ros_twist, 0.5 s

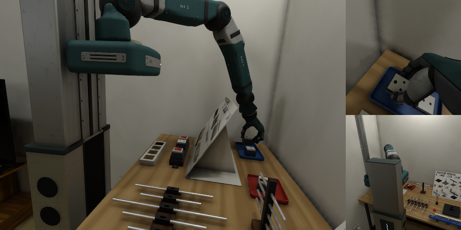R 564 400 822, -23 39 -89, 96 -5 -27, 39, tips 15 20 124, 21 73 125, 4 74 125. Base. Camera 282 -553 1115, -11 97 -21, 99 12 5

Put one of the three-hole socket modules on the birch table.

twist: {linear: {x: -0.027, y: 0.017, z: 0.223}, angular: {x: 0.01, y: 0.00, z: 0.04}}
gripper: {position: 0.024}
thumb: {thumb_x: 0.000, thumb_y: 0.000, thumb_z: 0.000}
index: {index_x: 0.000, index_y: 0.000, index_z: 0.000}
middle: {middle_x: 0.000, middle_y: 0.000, middle_z: 0.000}
cmd_vel: {linear: {x: 0.000, y: 0.000}, angular: {z: 0.000}}
